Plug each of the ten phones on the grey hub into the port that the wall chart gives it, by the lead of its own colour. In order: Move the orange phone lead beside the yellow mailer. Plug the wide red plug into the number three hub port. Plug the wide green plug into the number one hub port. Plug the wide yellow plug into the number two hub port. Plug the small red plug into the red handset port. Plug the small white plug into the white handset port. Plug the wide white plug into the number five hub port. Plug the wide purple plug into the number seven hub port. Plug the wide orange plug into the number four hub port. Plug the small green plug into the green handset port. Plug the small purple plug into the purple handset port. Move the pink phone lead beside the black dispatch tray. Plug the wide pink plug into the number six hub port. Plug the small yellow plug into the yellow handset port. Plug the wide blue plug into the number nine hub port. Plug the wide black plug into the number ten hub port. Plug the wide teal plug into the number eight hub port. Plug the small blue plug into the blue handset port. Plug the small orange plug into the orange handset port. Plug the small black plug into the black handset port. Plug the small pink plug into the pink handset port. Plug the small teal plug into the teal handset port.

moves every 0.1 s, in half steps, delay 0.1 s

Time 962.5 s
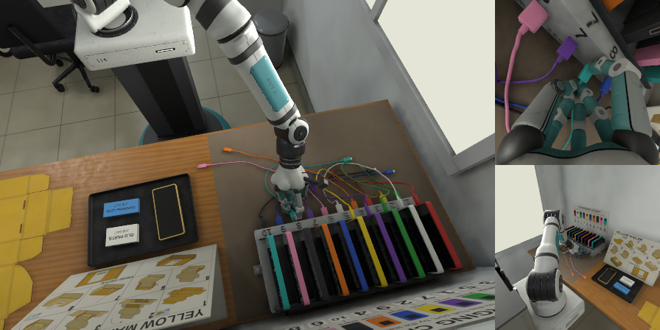C567 R528689295505575434400505498000t500491647i540485646m506498648r501509650l495500649e468566373

R498500499488506486500
R500498500488508486500
R500498500488508486500m482487487r510476485
R500496500488506486500t500516490l524506485
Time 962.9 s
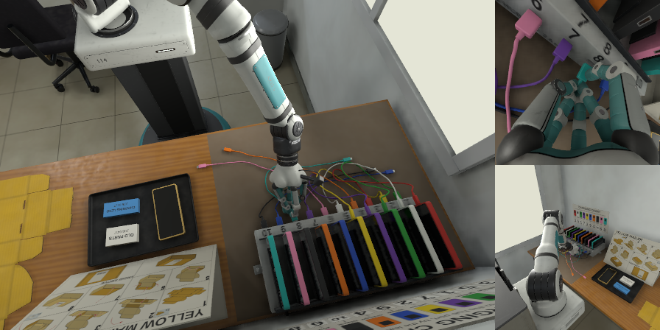C567 R528689295508569428401515503000t500492647i530490643m507498648r501508650l495500649e468566374

R500494500488506486500
R500494500488508486500
R500494500489508488500
R501494498492504492500
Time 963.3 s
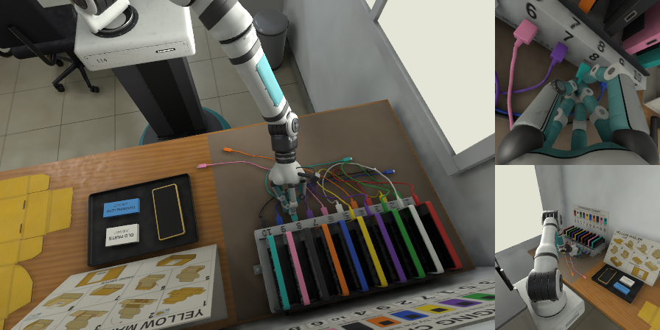C567 R528689295510562422403524506001t500491648i527491642m507497648r503508649l496500649e470567375

hold
hold
Rt500518489i497501499m480486486r510475484l525506484
R501494494t500519489i496501499m479485485r510474484l526507484
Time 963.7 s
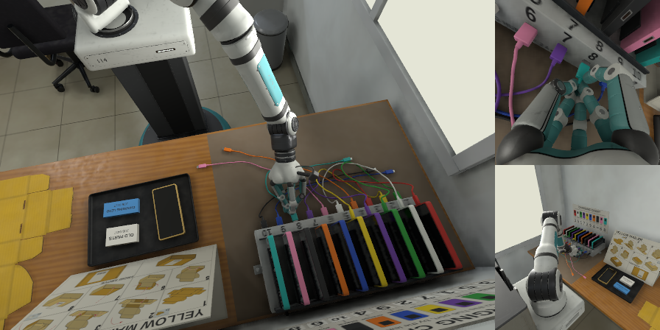C567 R528689295511561422404526507001t500491648i527491642m508497648r503508649l496500649e470568375

R502494491r510474483l526507483
R501494489m479485484
R503494489i496502499r511474483
R503494489t500519488
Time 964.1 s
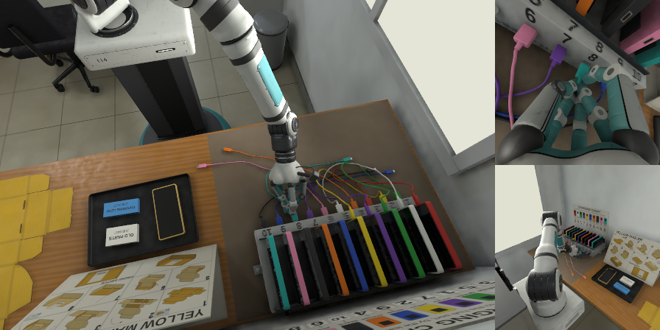C567 R528689295511561422404525507000t500492648i526492642m507497648r503508649l495501649e470568375

Rl527506482
hold
Ri496501498
Rm479484484
hold
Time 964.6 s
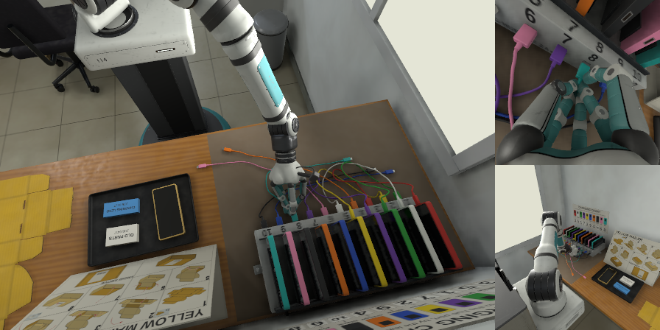C567 R528689295511561422404525507001t500492648i526492642m508497648r503508649l495501649e470568375

hold
R501494487
R503494487
R502494485
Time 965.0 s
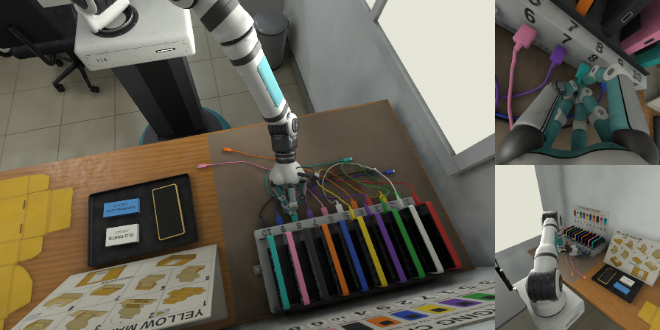C567 R528689294511561422404525506000t500492648i525492641m507497648r503508649l495501650e470568375

R502494485
R502494485
hold
hold
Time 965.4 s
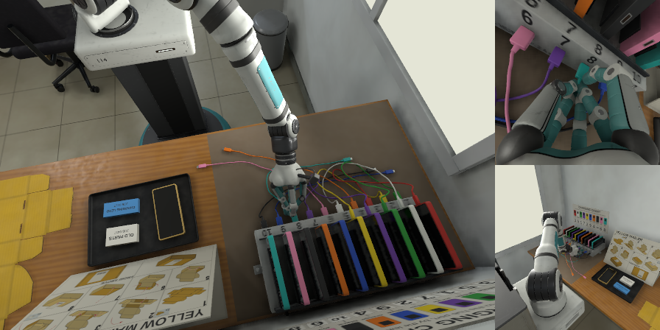C567 R528689293511561421404526507000t500492648i525492641m507497648r503508649l495501649e470569374

R503496489
R505496486
hold
hold
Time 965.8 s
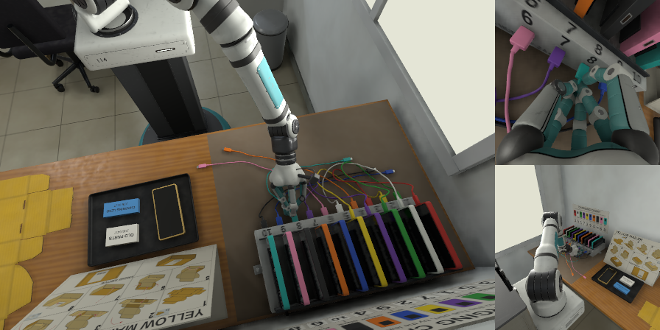C567 R528689293511561421404526507000t500492648i525492641m507497648r503508649l495501649e470569374

hold
R501496494500492502500t500515490i497501500m485486487r511478485l524505485
R496498501500486502500t500502495i498501502m494499495r501492494l507500494
R501496504500490502500t500488499i499500505m506516499r489509499l486493500
R505492505t500484500m510522499r484515498l481491499
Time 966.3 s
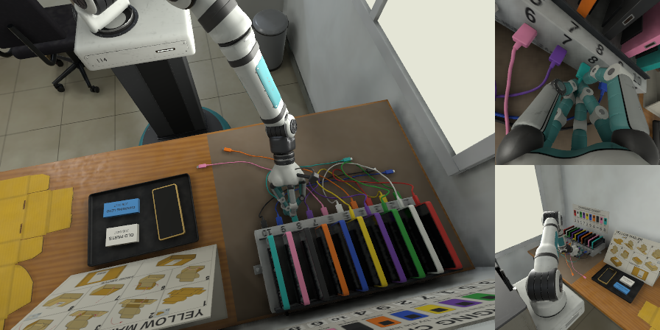C567 R528689294515561422403524501003t500490647i527492643m508497648r503509649l495501649e469567374

R508488506502498500500t500482500i497500503m512529501r482517497l475489499
R506484509t500490500i498500501m507519500r481513496l486495498
R502484508t500497500m501508500r483510498l491497499
R498486507r485507499l496499499
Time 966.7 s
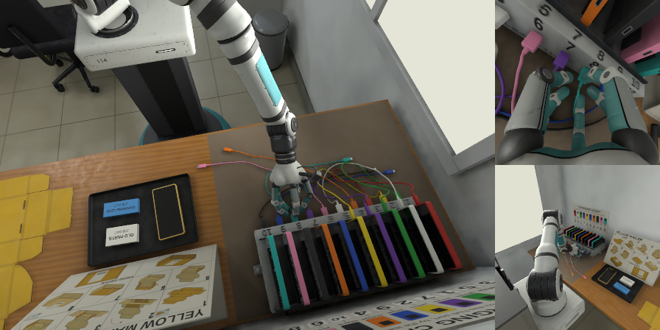C567 R530687294516562423403524500036t500473646i525492647m517521647r490521644l476492647e469566374

R497486505m499498500r489505501l499500500
R497484505r493503502l501501500
R497478505r497500502
R497472505r500498502
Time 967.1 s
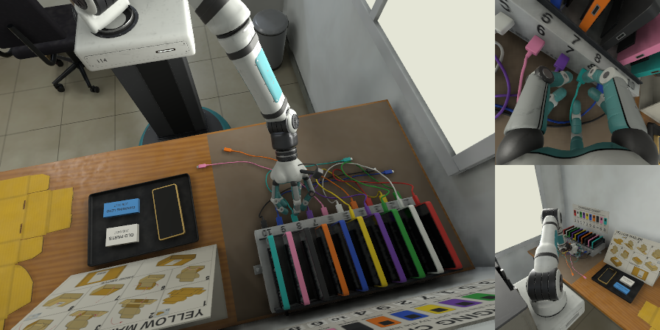C567 R530684295516562423403524500044t500474647i525492647m516521646r476527644l474492646e468563376

R497468505r503497502
R497466503r505496502
R497466503r507496501
R497468503r506496500
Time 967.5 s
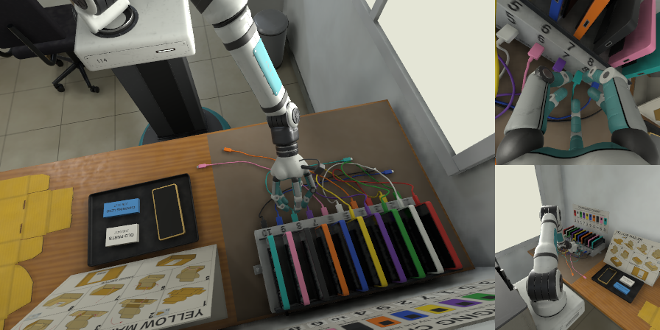C567 R530678296516562423403524500042t500474647i525492647m516521646r478525647l475492646e466559377

R499480502r505497499
hold
hold
hold
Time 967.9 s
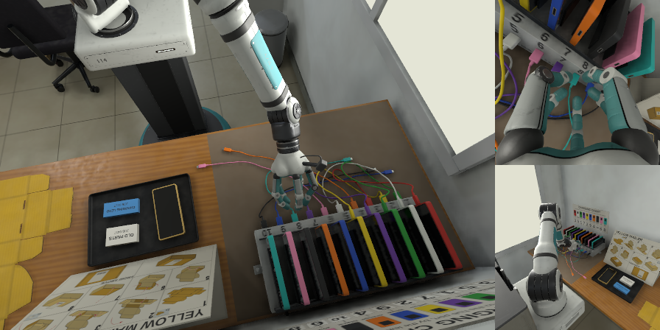C567 R530674296516562423403524500037t500474647i525492647m516521646r484521647l475492646e465556378

R493490506502510491500t500498500i502499500m501502500r499501500l499499500
R490480511503522481500t500495500i505498500m503505500r497504500l495498500
R489472515505532470500t500491500i508497500m505507500r495507500l492497500
R486466518507542463500t500490500i510497500m506509500r494509500l490497500
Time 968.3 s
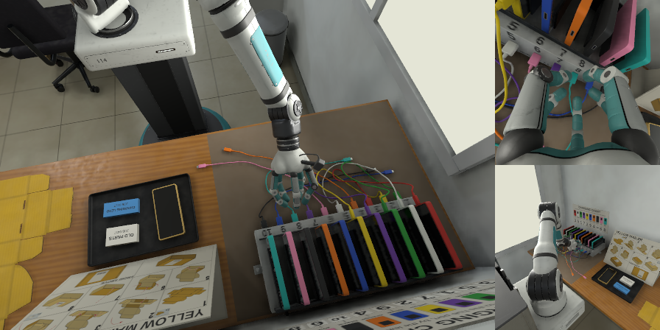C567 R529671297513562422408537514045t500469647i529490647m518525646r482524646l471491646e464553379

R478462520510552456500t500492500
R474458519511558452500l495498500
R467462516509560452500
R464464511507562453500
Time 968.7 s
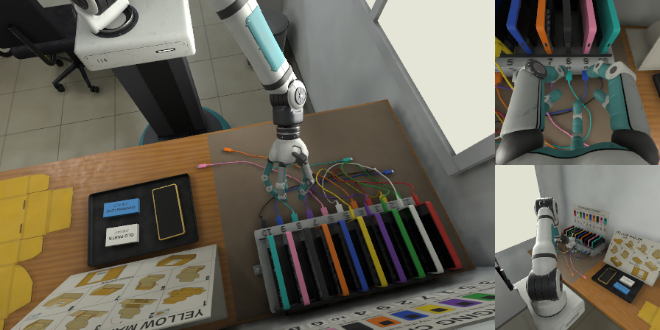C567 R524664301504564424434559547061t500462647i536488647m522531646r478531646l464488646e462548382

R461466510507562453500i501500500
R461468508507564453500
R460468506505564455500
R460470506504564458500
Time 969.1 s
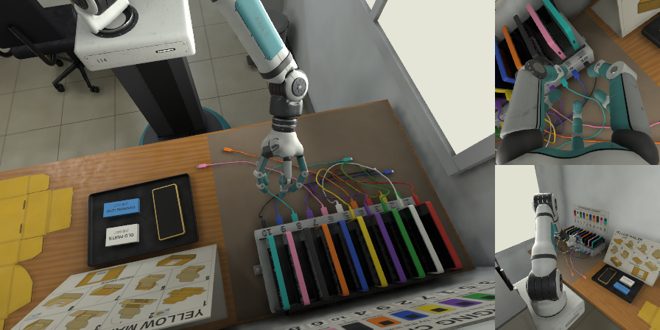C567 R515656303491570429495571570061t500461647i537488647m523531646r478531646l463488646e457541384

R460470506504564458500
R460472504502566458500
R459472500500566459500
R458472498501566461500
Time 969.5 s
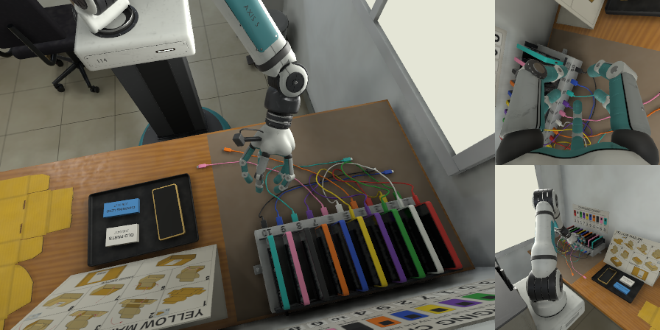C567 R507652304482575436544565562061t500461647i537488647m523531646r478531646l463488646e454538384

R458472498501568461500
R458474496501568463500
R459474494499568463500
R459476494500570465500
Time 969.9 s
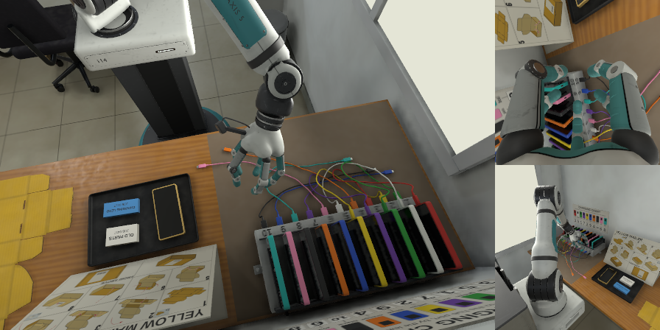C567 R497646303474582449588542523061t500461647i537488647m523531646r478531646l463488646e447533383

R461476493500570467500
R458476490498570467500
R458476490499572469500
R458476490501572469500
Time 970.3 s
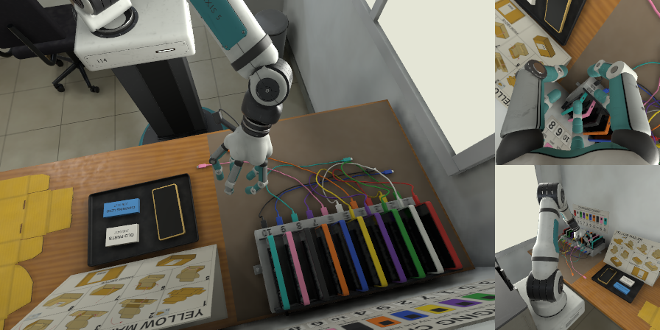C567 R489641301472588463594518471061t500461647i537488647m523531646r478531646l463488646e441530381

R460478487501572471500
R460478487500572473500
R460478487500574475500
R458478488502574475500
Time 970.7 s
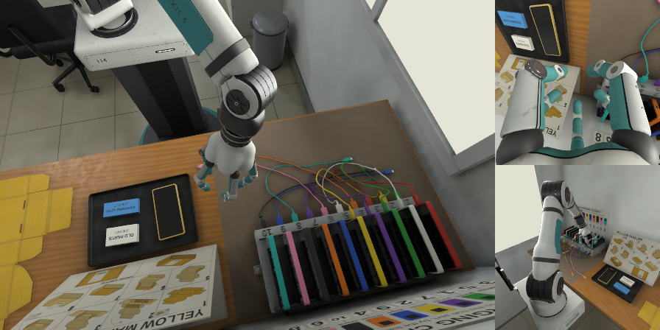C567 R482637299474594476571502430061t500461647i537488647m523531646r478531646l463488646e437529379

R459480485502574477500
R460480487503572479500
R462480489503566481500
R462480489504560483500
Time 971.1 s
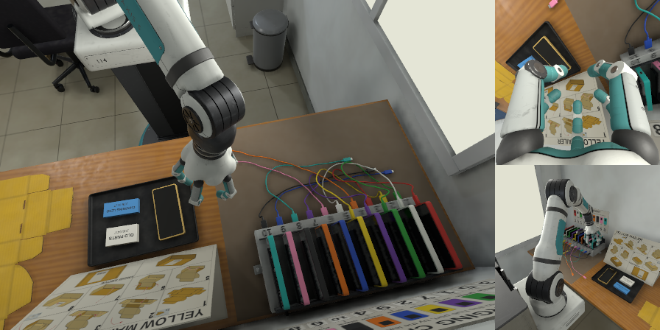C567 R472633296483598492517495402061t500461647i537488647m523531646r478531646l463488646e429527376

R467484490503548487500
R469484491502536491500
R469484493501520496500
R469484493
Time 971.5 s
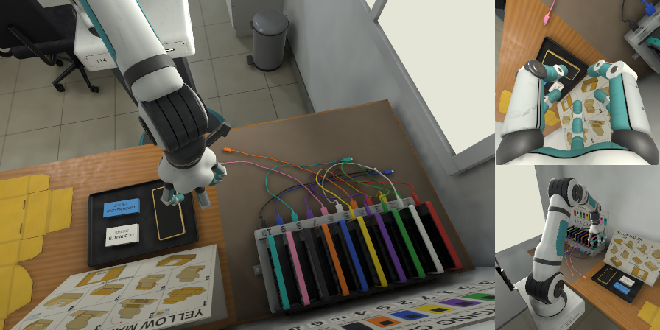C567 R466630294488599498489496401061t500461647i537488647m523531646r478531646l463488646e425526375

R481490497
R492496500500500500500
hold
hold
B500502500
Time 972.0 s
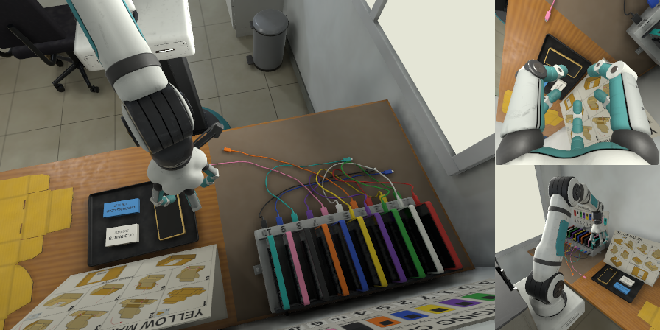C567 R464629293488599498488497401061t500461647i537488647m523531646r478531646l463488646e424525375

B499506500
B498512500
B497519500
B497525500
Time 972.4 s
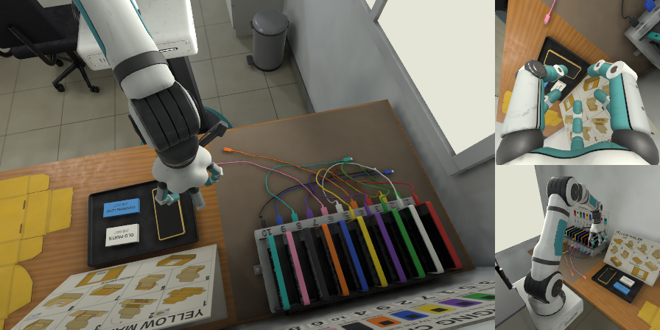C567 R467629294489599498489497401061t500461647i537488647m523531646r478531646l463488646e426525376

B496531500
B495536499
B494541499
B494546500
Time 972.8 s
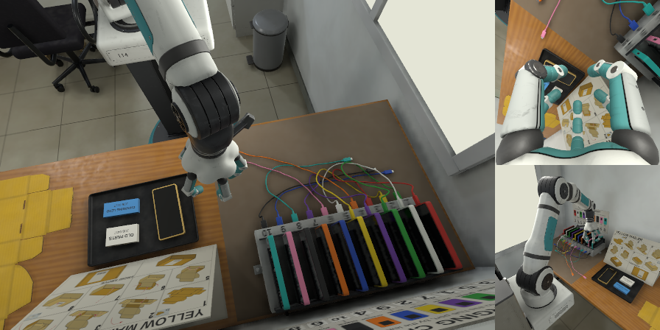C567 R480629299488599498488497401061t500461647i537488647m523531646r478531646l463488646e438525380

B493550500
B493553499
B493556499
B492559500
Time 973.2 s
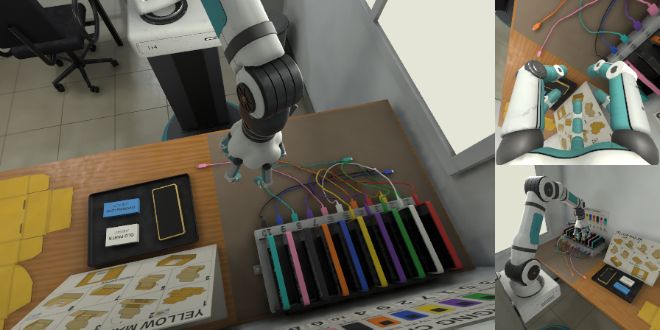C567 R502629306488599498488497401061t500461647i537488647m523531646r478531646l463488646e459525387

B491560500
B492561499
B492561499
B492561499
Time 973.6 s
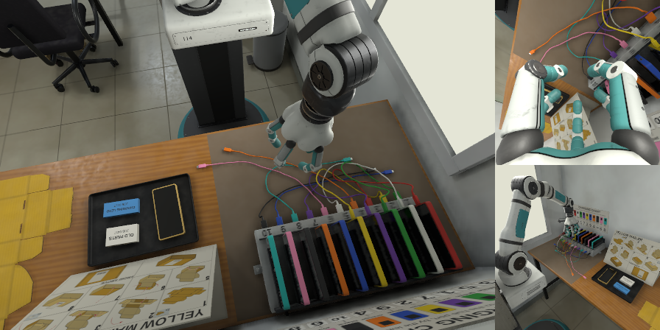C567 R530629316488599498488496401061t500461647i537488647m523531646r478531646l463488646e490525398

B492559499
B492557500
B492554500
B493551499
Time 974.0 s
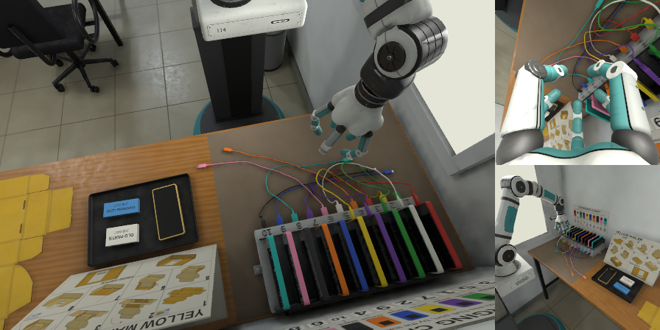C567 R551629323488599498488497401061t500461647i537488647m523531646r478531646l463488646e508525404

B493548499
B494544500
B495538500
B496533500
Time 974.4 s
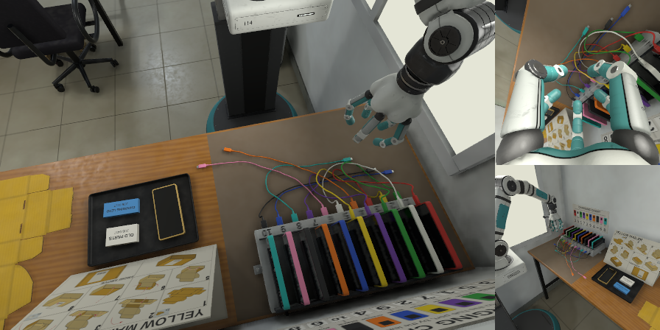C567 R572629330488599498488496401061t500461647i537488647m523531646r478531646l463488646e532525413

B496527500
B497521500
B498515500
B499509500
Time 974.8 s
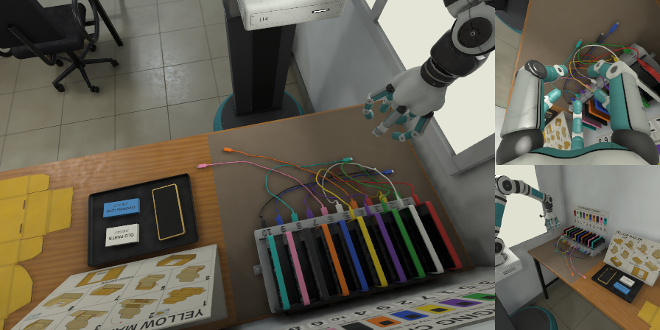C567 R581629334488599498488496401061t500461647i537488647m523531646r478531646l463488646e541525416

hold
hold
hold
hold
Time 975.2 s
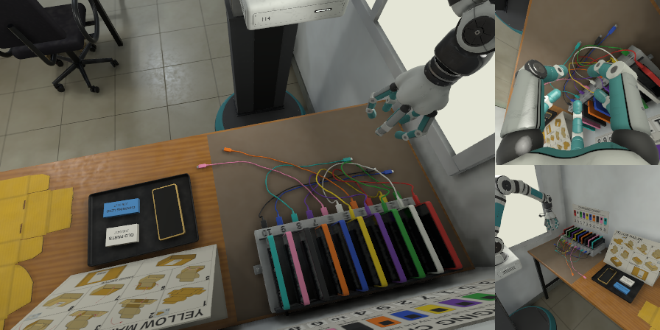C567 R581629334488599498488497401061t500461647i537488647m523531646r478531646l463488646e542525416

hold
R499500502
R496506501e500510498
R496518501e500522500
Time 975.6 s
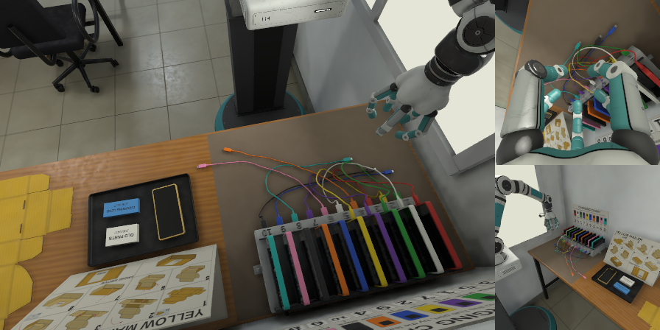C567 R582629334488599498488496401061t500461647i537488647m523531646r478531646l463488646e542525416

R497530503e500536500
R499540502e502544500
R499550502e503546495
R498552500e503544495
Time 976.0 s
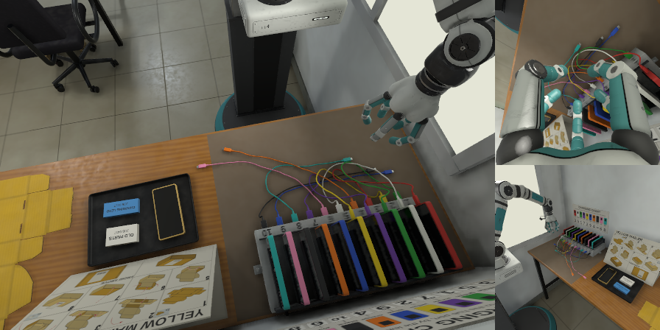C567 R582637334488599498488497401061t500461647i537488647m523531646r478531646l463488646e542532416

R496544501e501542498
R496538501e500542500
R497538503e500542500
R499540502e502542500
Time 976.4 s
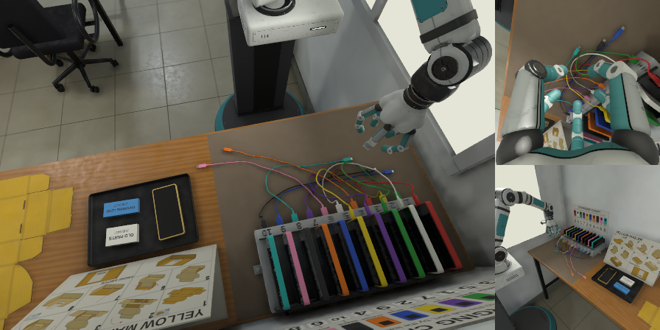C567 R582649334488599498488497401061t500461647i537488647m523531646r478531646l463488646e543544415

R498536500e502542500
R498536500e500542500
R497540503e500542500
R497540503e502542500
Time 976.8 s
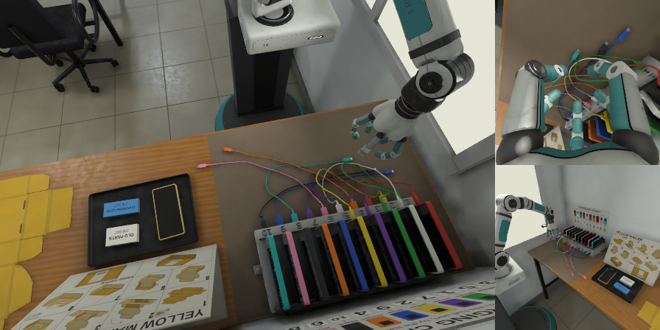C567 R582658334488599498488497401061t500461647i537488647m523531646r478531646l463488646e543553415

R498538500e502542500
R498536500e502542500
R499538502e500542500
R499536502e500542500
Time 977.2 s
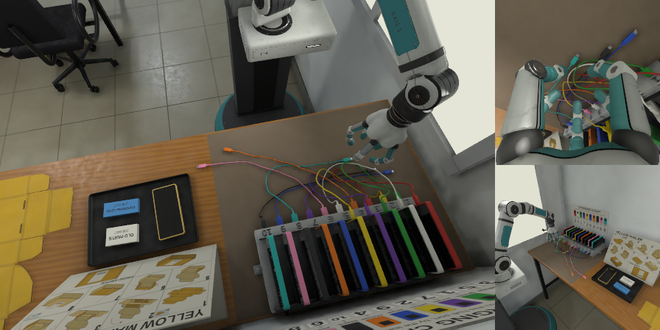C567 R582667334488599498488497401061t500461647i537488647m523531646r478531646l463488646e543562415

R499530502e499540502
R498518500e499530502
hold
hold
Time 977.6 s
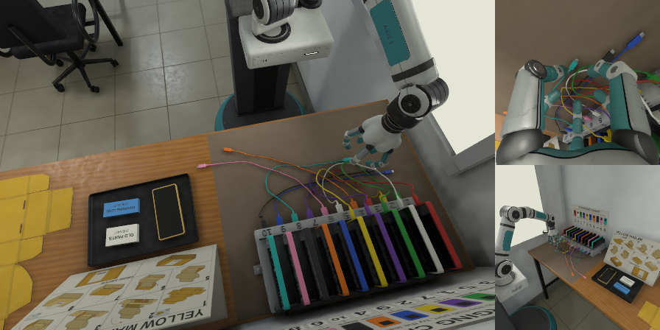C567 R582671334488599498488497401061t500461647i537488647m523531646r478531646l463488646e542568416

hold
hold
hold
R485506508501512504500
R474512513502526508500
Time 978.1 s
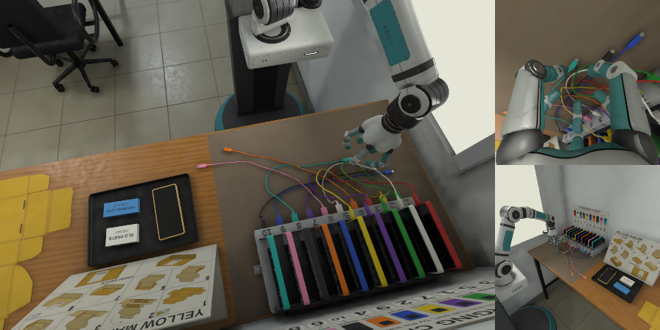C567 R582671334488599498487497401061t500461647i537488647m523531646r478531646l463488646e542568416

R470514513500530510500
R470512513500530510500
R470512513502530510500
R472512511502530510500
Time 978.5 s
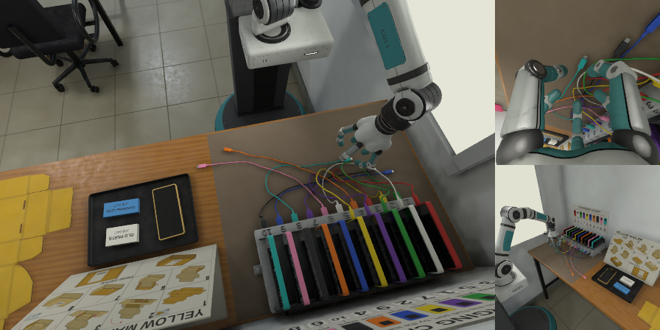C567 R575675337481598503465496406061t500461647i537488647m523531646r478531646l463488646e542568415

R474512511500530510500
R474512513500530510500
R474512513502530510500
R474512513503530512500
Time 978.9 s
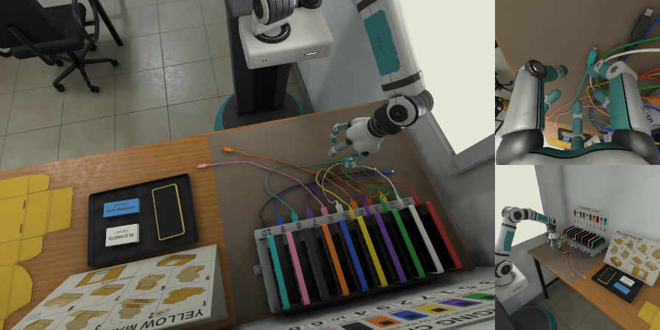C567 R570678339475596509445493417061t500461647i537488647m523531646r478531646l463488646e542570413

R476514512501530512500
R478514510500528510500
R484516504501522506500
R494518499500516502500
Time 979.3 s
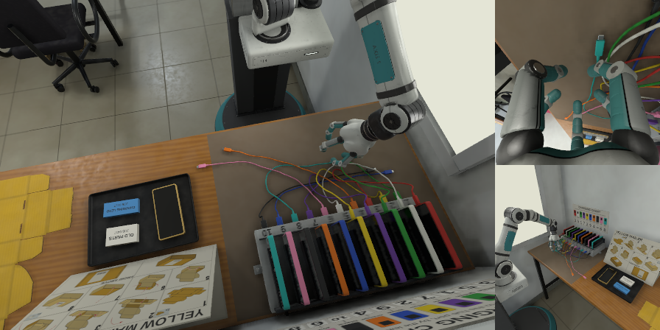C567 R565680341470594515430490429061t500461647i537488647m523531646r478531646l463488646e543571411

R500520498500512500500
R500520498500510498500
R498516499
R498512499
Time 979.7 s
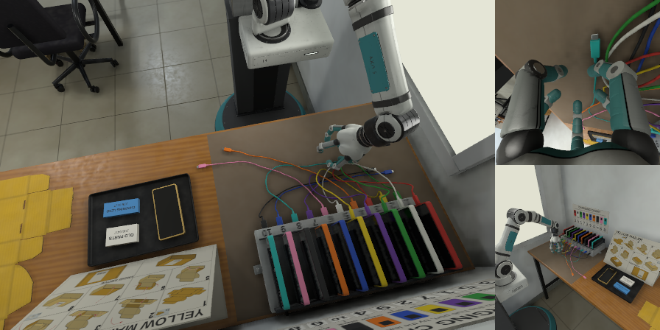C567 R565685341471594519423489437061t500461647i537488647m523531646r478531646l463488646e543574407

R498506500500500500500
hold
hold
R499502502
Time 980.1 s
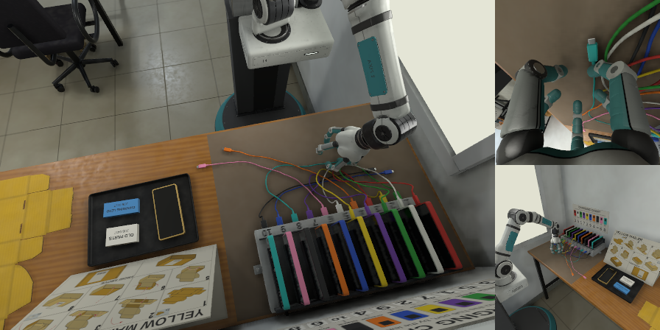C567 R565687340472594519423489437061t500461647i537488647m523531646r478531646l463488646e544575407

hold
Ri501499500
hold
hold
R491502515500496500500
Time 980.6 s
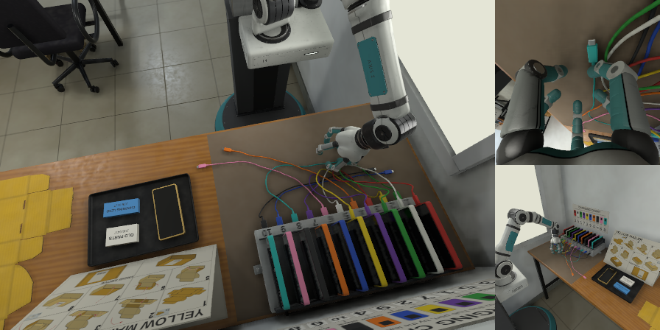C567 R565687340472594519423490437061t500461647i536489646m523531646r478531646l463488646e544575407

R485502531500490500500
R482500537500488500500i501498501
R484502537500488502500i500497501
R480502536502486501500
